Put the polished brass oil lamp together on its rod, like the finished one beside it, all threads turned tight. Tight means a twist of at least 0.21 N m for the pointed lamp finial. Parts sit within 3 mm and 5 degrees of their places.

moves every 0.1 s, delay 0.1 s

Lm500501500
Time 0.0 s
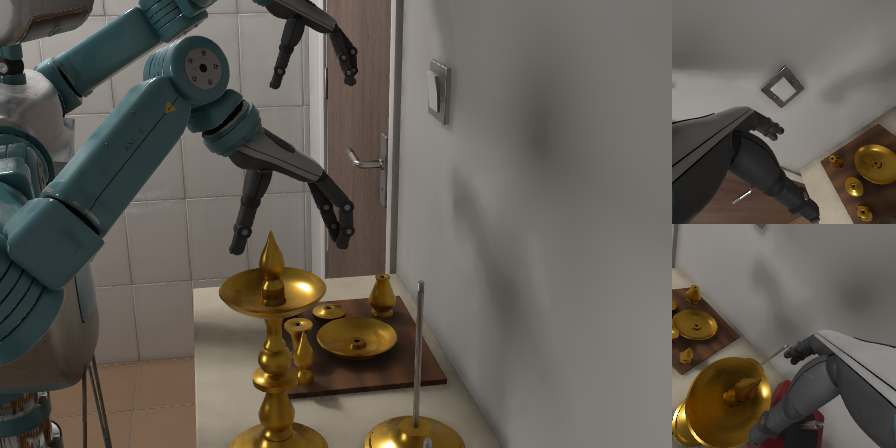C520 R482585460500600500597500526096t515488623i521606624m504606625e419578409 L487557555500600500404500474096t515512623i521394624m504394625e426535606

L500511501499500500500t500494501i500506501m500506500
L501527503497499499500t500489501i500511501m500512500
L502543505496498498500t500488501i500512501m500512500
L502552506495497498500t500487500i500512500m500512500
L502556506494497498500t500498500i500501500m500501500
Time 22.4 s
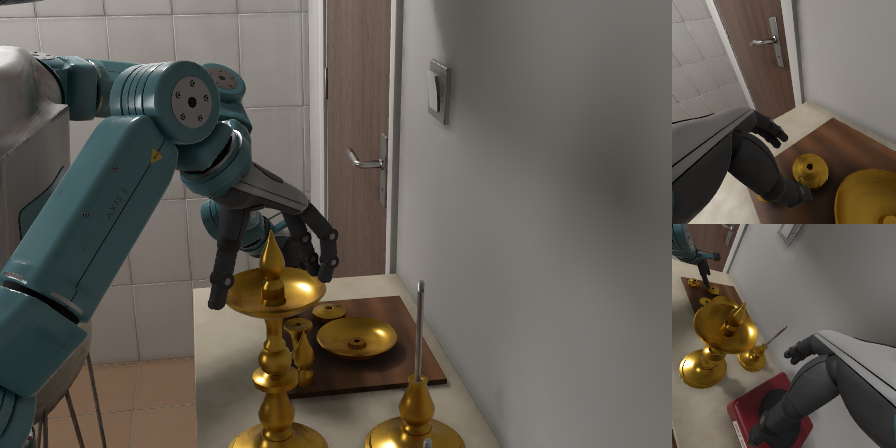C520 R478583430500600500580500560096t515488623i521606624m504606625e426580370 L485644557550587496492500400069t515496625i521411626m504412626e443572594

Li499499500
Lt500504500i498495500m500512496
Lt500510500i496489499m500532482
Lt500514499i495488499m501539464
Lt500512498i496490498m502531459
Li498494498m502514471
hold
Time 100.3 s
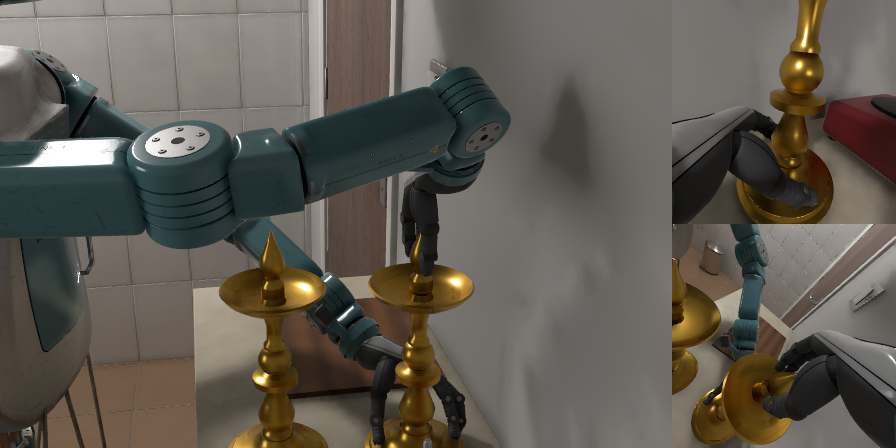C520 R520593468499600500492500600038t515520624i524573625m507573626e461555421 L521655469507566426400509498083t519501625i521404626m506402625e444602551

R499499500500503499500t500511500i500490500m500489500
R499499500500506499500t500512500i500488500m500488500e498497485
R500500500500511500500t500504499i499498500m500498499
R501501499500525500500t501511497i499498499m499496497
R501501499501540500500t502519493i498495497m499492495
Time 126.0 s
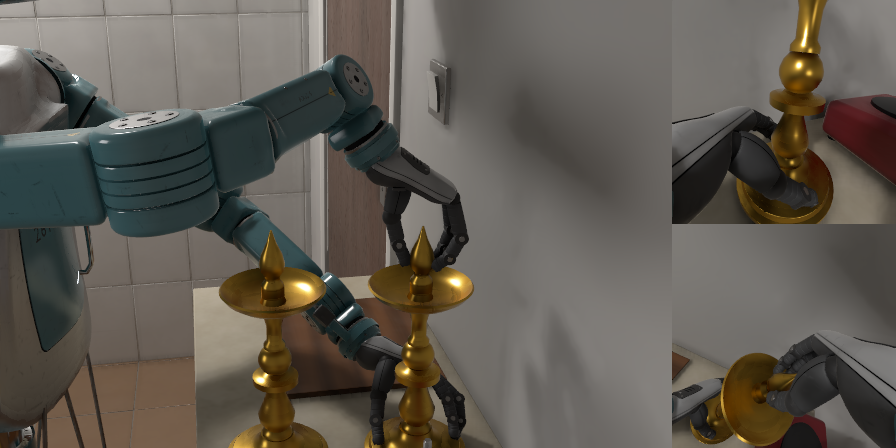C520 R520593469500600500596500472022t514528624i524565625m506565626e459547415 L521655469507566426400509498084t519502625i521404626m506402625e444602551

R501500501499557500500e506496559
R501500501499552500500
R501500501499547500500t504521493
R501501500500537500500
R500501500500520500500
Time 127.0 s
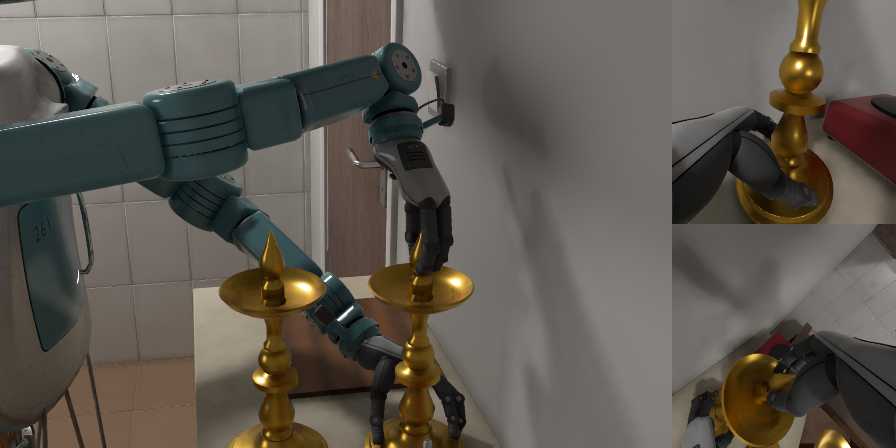C520 R521593469500600499530499404023t515528624i524565625m506566626e460548443 L521655469507566426400509498083t519501625i521404626m506402625e444602551

R500500500500463501500t499499500m500501500e502490454
R500500500500454501500t499498500i500501500m500501500
R499500500500451501500t499498500i500502500m500502500
R499500500501450501500t500496500i500505500m500506500
R500501500501450501500t500495500i500506500m500507499e491503451
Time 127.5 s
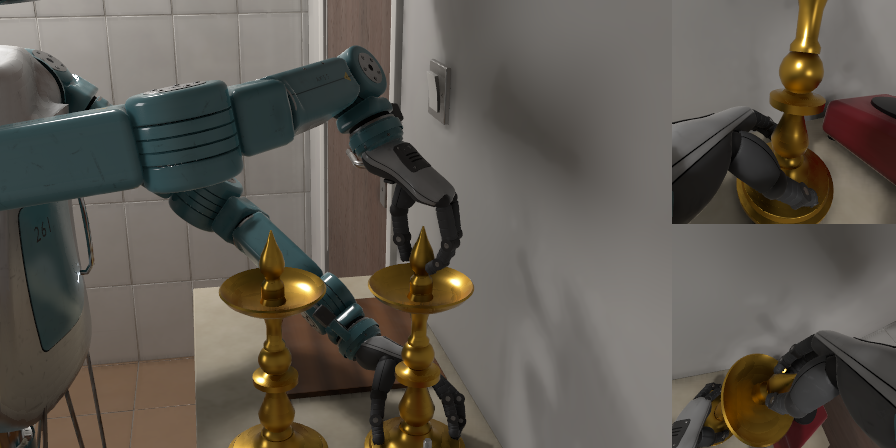C520 R520593469500600499584499446029t514525624i524568625m506569626e460546418 L521655469507566426400509498084t519502625i521404626m506402625e444602551

R500501499501450501500t501496500m501505499
R500500499500449501500m501501499
R500500499500449500500e490509469
R501501500501450500500
R501501499501451501500
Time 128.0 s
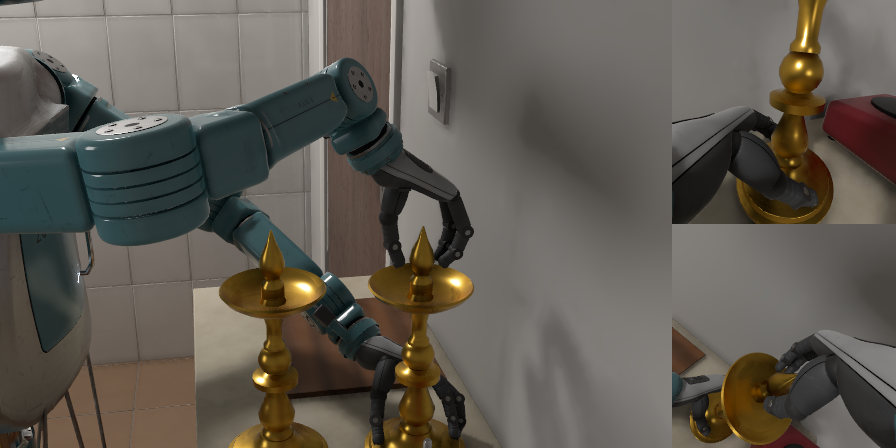C520 R520593469500600499594500534038t515520624i524573625m507574625e455550400 L521655469507566426400509498084t519502625i521404626m506402625e444602551

R502501499500451501500
R502500499500451500500
R501501500500450500500
R501501500500452500500
R501501500500456500500
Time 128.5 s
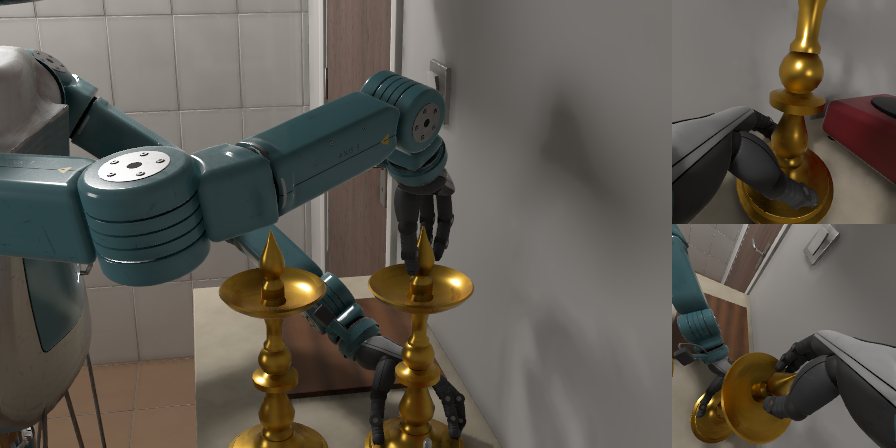C520 R520593468500600499526501597038t515520624i524573625m507573625e458557408 L521655469507566426400509498084t519502625i521404626m506402625e444602551

R500501500500463500500
R500501500500478500500
hold
hold
hold
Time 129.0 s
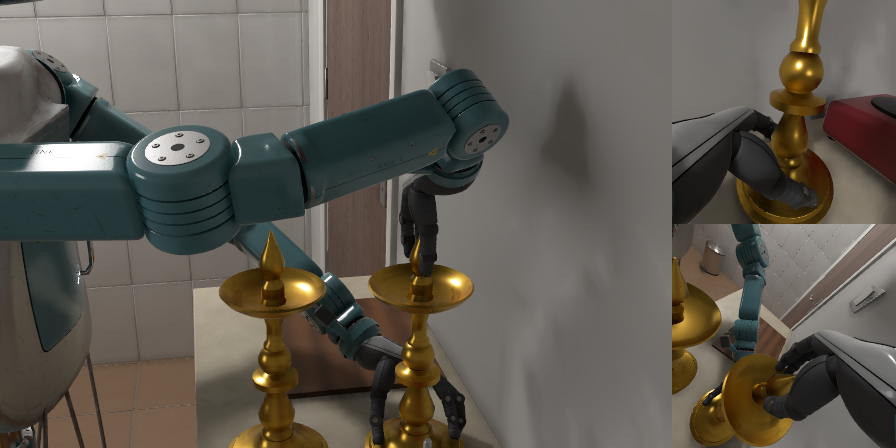C520 R520593469500600500491500600038t515520624i524573625m507573625e461556420 L521655469507566426400509498084t519502625i521404626m506402625e444602551

Rt500501500i500499500
R500500500499502500500t500507500i500494500m500494500
R500500499500504500500t500512500i500488500m500488500
R500501499500507500500t500511500i500489500m500488500
R501501500500511500500t501504499i499499499m500499499e495501482
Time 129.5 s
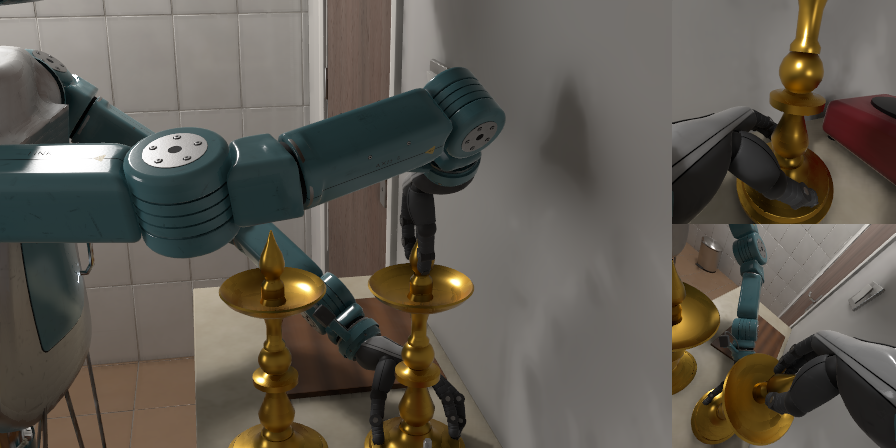C520 R520593469500600499499501600024t514526625i524565626m507566627e461557417 L521655469507566426400509498084t519502625i521404626m506402625e444602551

R501501499499525500500t502511496i499498498m499497497
R501501499500540500500t503520493i498494497m499493495
R500501500501548499500i499492498m499491496e486493459
R500500501501549499500t502518495i499490498m500489497
R501500501501549500500
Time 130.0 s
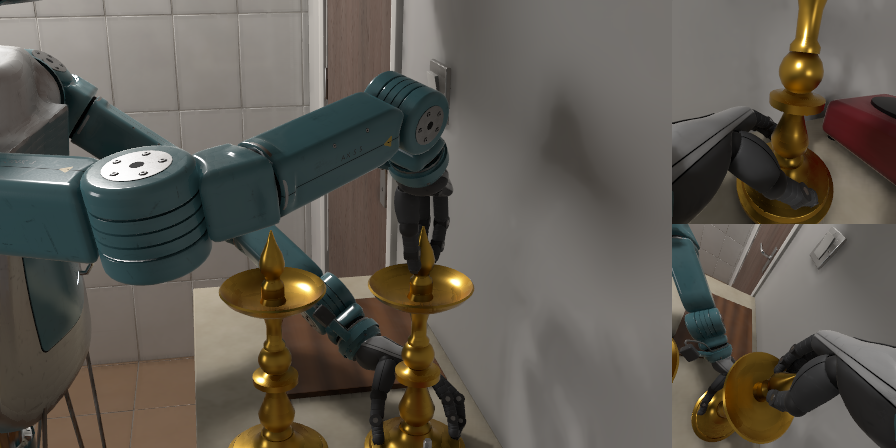C520 R520593469500600498566501575023t515529624i524566625m507567625e455554400 L521655469507566426400509498083t519501625i521404626m506402625e444602551

R501500501501549500500t501518495
R500501500501550500500m499490496e503492508
R500501500501553500500
R501501500500556500500
R501501500500557500500
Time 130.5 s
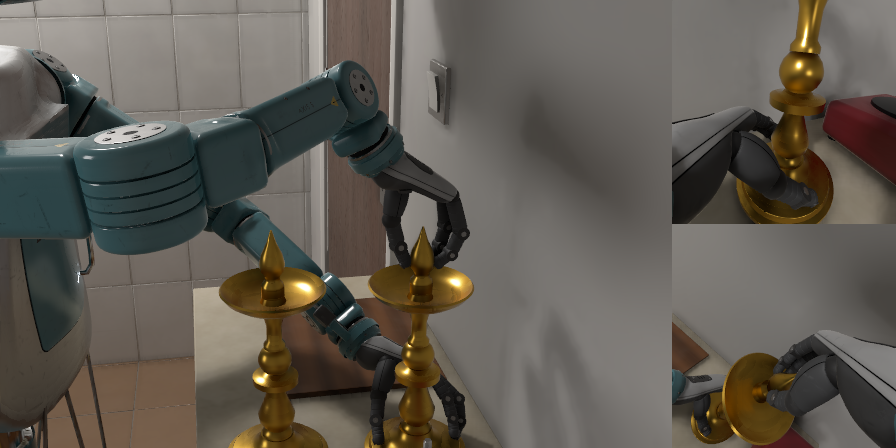C520 R520593469500600499600500491023t515529624i524566625m506567625e457549406 L521655469507566426400509498084t519502625i521404626m506402625e444602551

R501501500500558500500e511490548
R501501500500558500500
R501501500499556500500e506498558
R501501499499551500500
R501501499499546500500
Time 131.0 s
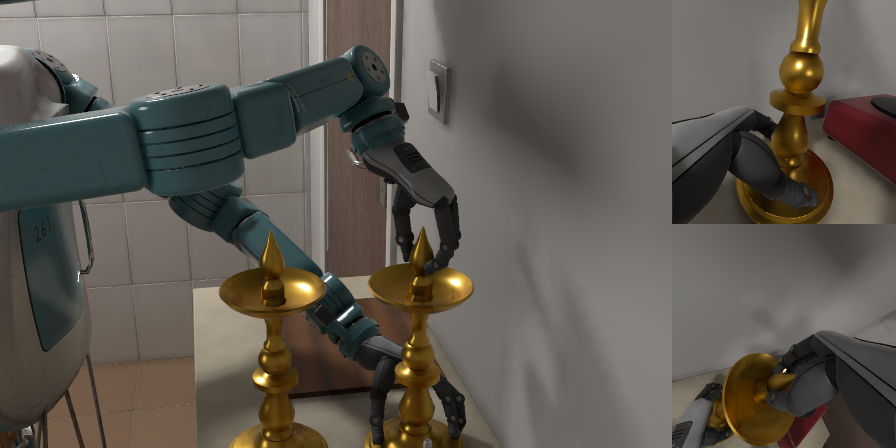C520 R521593469500600499547500412023t515529624i524565625m506567625e461547433 L521655469507566425400509498084t519502625i521404626m506402625e444602551

R500501499500534500500
R500501500500517500500
hold
hold
hold
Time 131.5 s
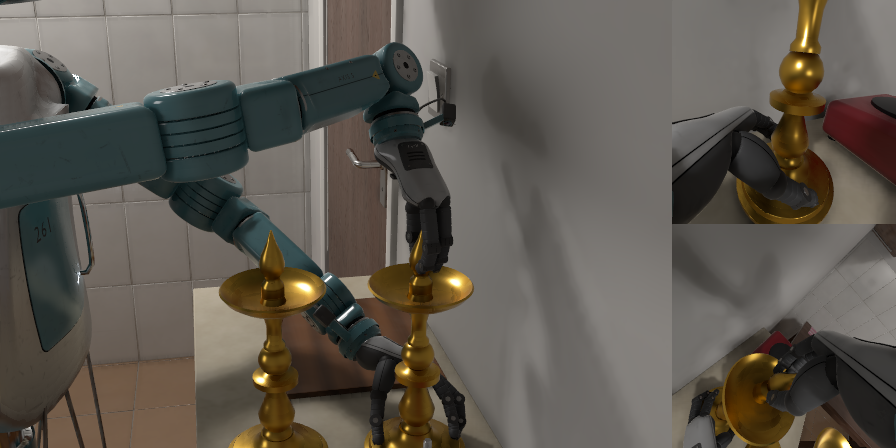C520 R521593469500600499525499403023t515529624i524566625m506567625e460549445 L521655469507566426400509498084t519502625i521404626m506402625e444602551

R500500499500497500500t501509498i499495499m500495499
R500500499500493500500t500499500i500499500m500499500
R500500500500478500500i500501500m500501500e502493469
R500500500500462500500t499499500i500502500m500502500
R500500499501453501500t499498500i500502500m500502500
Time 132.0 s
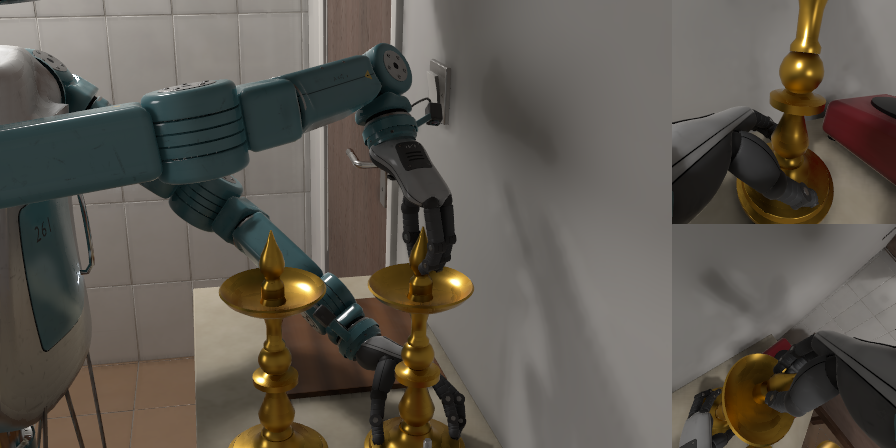C520 R521593469501600499552499415027t516527624i525568626m506569625e461547434 L521655469507566426400509498084t519502625i521404626m506402625e444602551

R500500499501450501500t499498500i500503500m500503500
R500500500500450501500t500494500i500505500m500505500e493497449
R500500500500450500500m500503500
R500500500501449500500i499503500
R500500499501449501500e489508461
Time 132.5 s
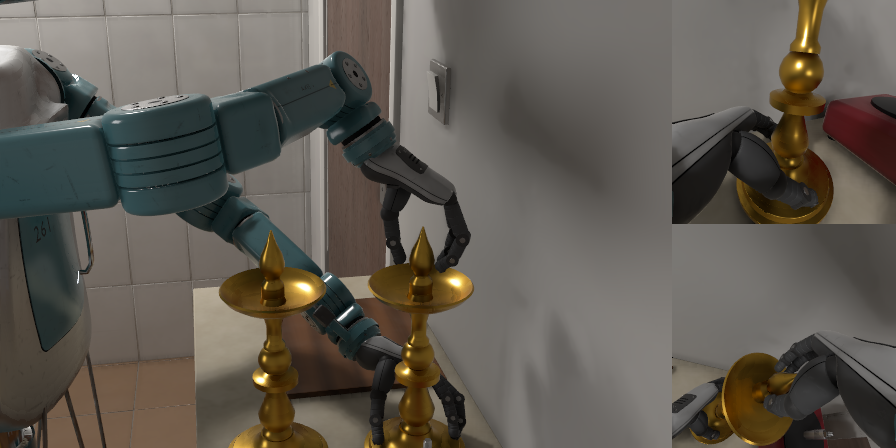C520 R520593469500600499600500498037t515521624i524573626m507573625e458547409 L521655469507566426400509498084t519502625i521404626m506402625e444602551

R500500498501449501500
R501500499501450501500
R502501499501451500500
R502501499501451500500
R501501499500451500500
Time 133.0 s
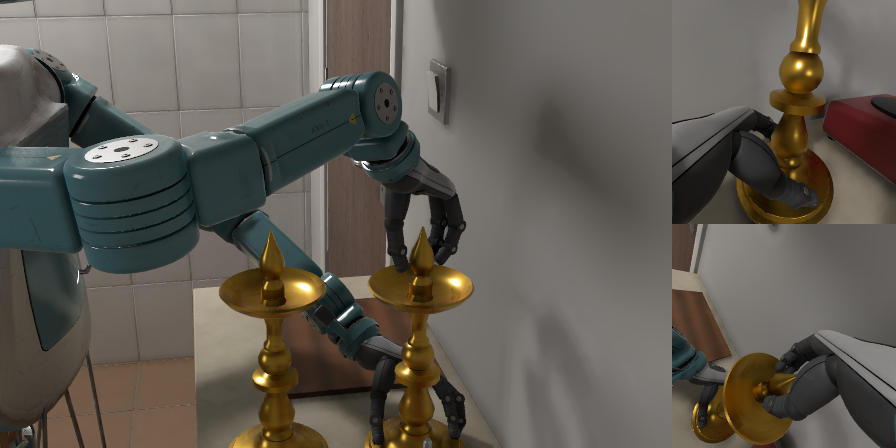C520 R520593469500600499564501577038t515521624i524573626m507573625e455554399 L521655469507566426400509498084t519502625i521404626m506402625e444602551

R501500499500450500500
R501500500500452500500
R501501500500457500500
R501501500500463500500
R501500500500478500500
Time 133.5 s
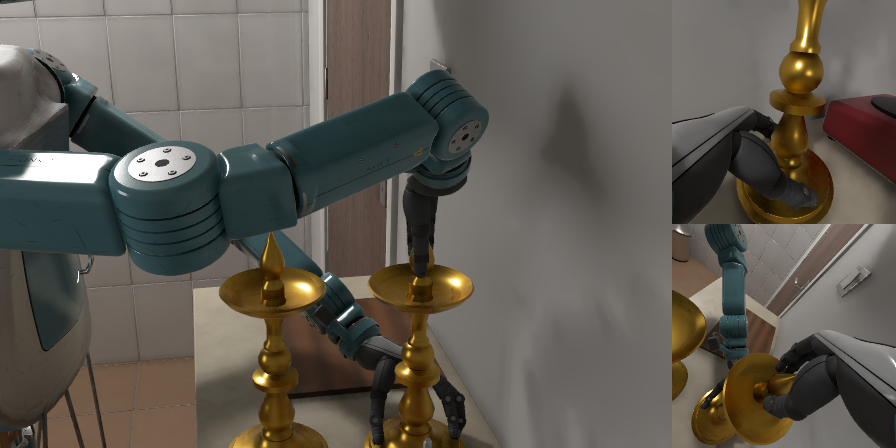C520 R520593469499600500494500600038t515521624i524573626m506573625e461557417 L521655469507566426400509498084t519502625i521404626m506402625e444602551

hold
R501501499499499499500
R501501499
Rt500501500i500498500m500499500
R501501499500502500500t500507500i500493500m500493500
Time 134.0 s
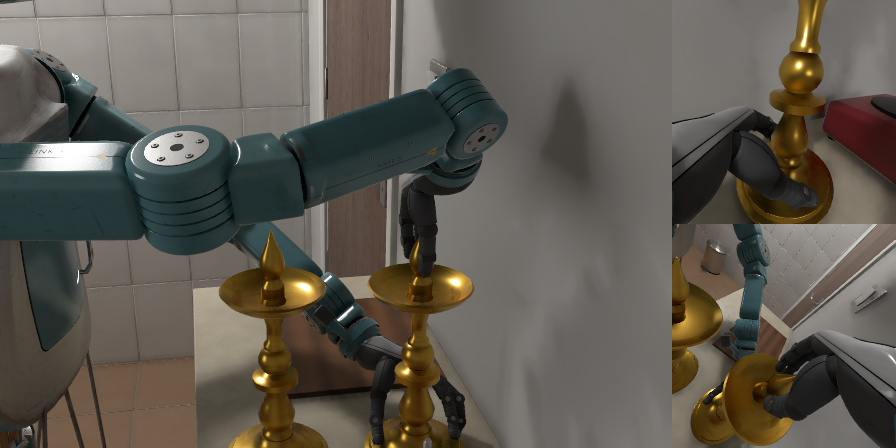C520 R520593469500600499491501600037t515521624i524572626m506573625e461556420 L521655469507566426400509498084t519502625i521404626m506402625e444602551

R501501499500503500500t500512500i500488500m500488500
R501501499500506500500t500503500i500498500m500499500
R501500500500508500500t501508498i500496498m500497498
R501501499500519500500t501515495i499494497m499494496e495499473
R501500500500535500500t502516495i499492498m499492497
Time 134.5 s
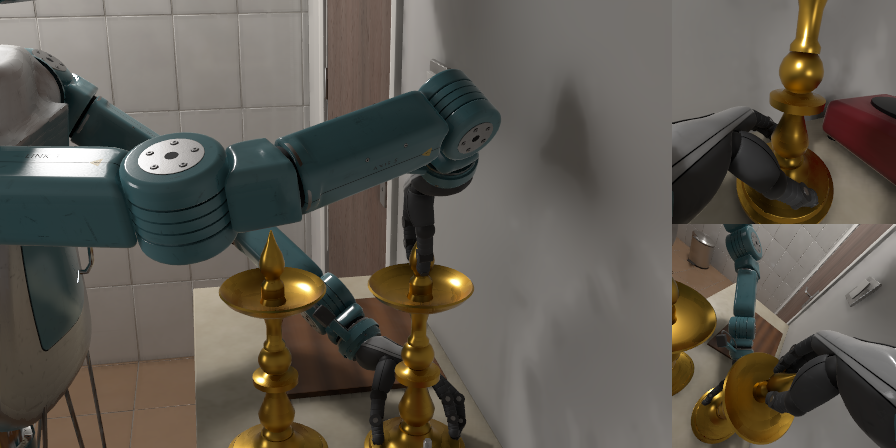C520 R520594468500600499514501599023t515529624i524566625m506567625e460557413 L521655469507566425400509498084t519502625i521404626m506402625e444602551

R500500500501545500500t501513496i499494498m500494498
R500499500501548500500t501514496i499493498m500493498
R500500501501548500500t501516495i498491497m500492497
R500500501501548500500
R500500501501549500500t501518495i498490498m500490497e499489501
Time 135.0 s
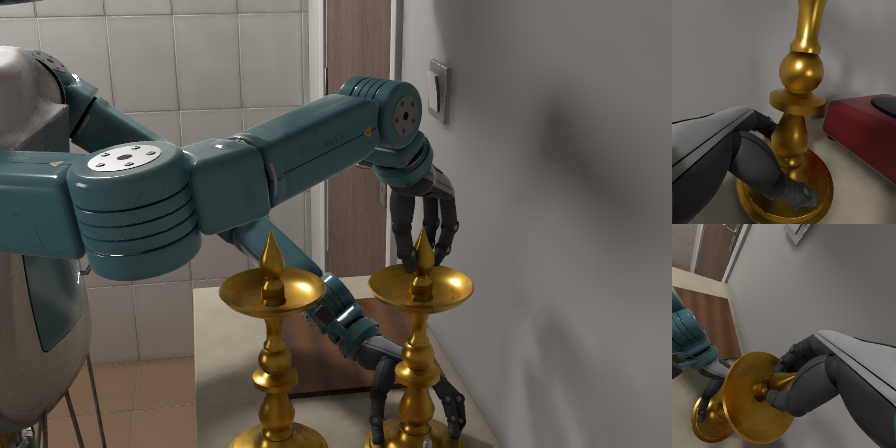C520 R520594469500600499579501562022t515529624i524566625m506567625e455552399 L521655469507566426400509498084t519502625i521404626m506402625e444602551

R501500501500551500500
R501500501500554500500
R502500500500557500500
R502501500500558500500
R502501500500557500500e510492550
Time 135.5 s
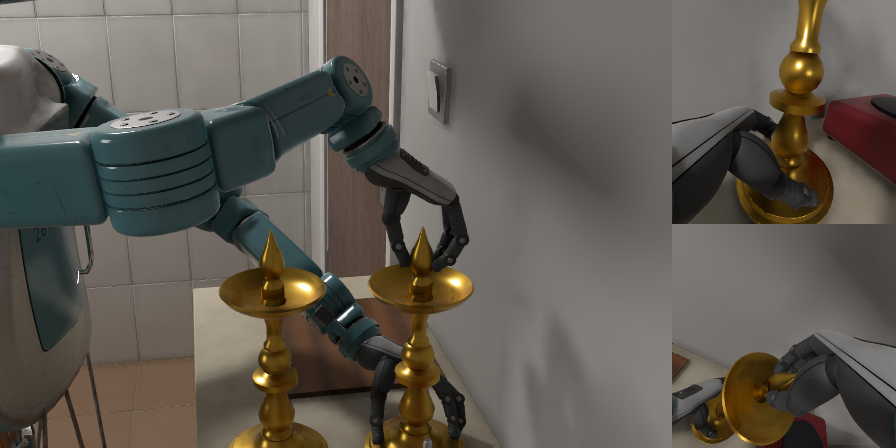C520 R520594469499600500595500470022t515529624i524565625m507566625e459548413 L521655469507566426400509498084t519502625i521404626m506402625e444602551

R502500500500557499500t502516495i499492497m499493497
R502500500499554499500t503518494i499491497m499492497
R501500500499548500500t502516495i499493498m500493497
R501500499500541500500t503520494i499492498m500492497
R501500499500526500500t503513496i499495498m500495498
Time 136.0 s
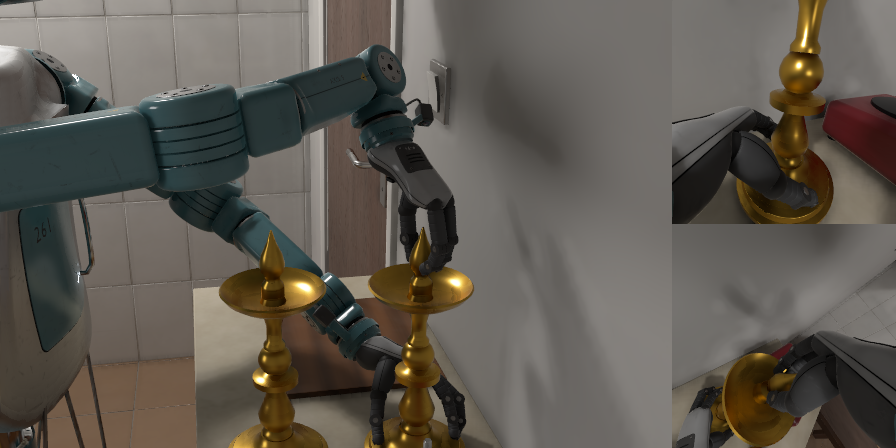C520 R521594469500600500535500406022t514528624i524565625m506566625e461549441 L521655469507566426400509498084t519502625i521404626m506402625e444602551

Rm500494498
hold
Rt502513497i499494499
hold
Rt501506498i499497499m500497499
R500500500500498500500t500500499i500500499m499500500e500495497
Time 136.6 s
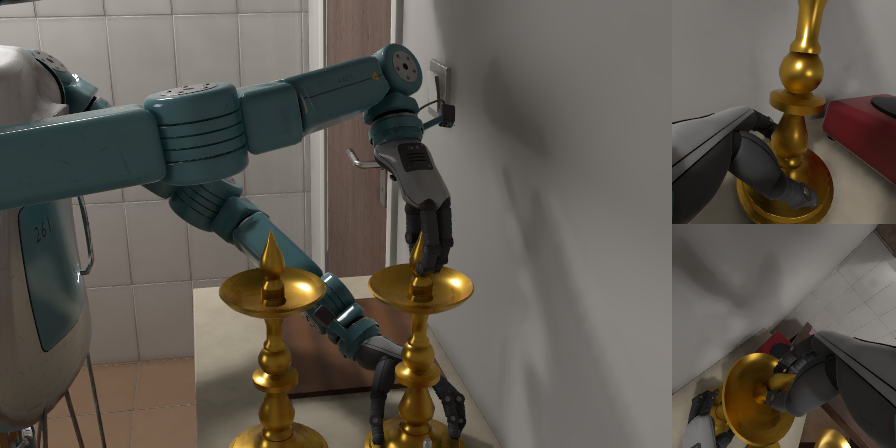C520 R521594469500600500527500404024t515528624i524566625m506567625e460550445 L521655469507566426400509498084t519502625i521404626m506402625e444602551

R500500500500487500500t500499500i500501500m500501500
R500499500500470500500t500499500i500502500m500502500
R500500500500458500500t500498500i500502500m501502500
R500500500501452500500t500498500i500503500m500503500
R500500500501450501500t500495500i500505500m500504500e495496448
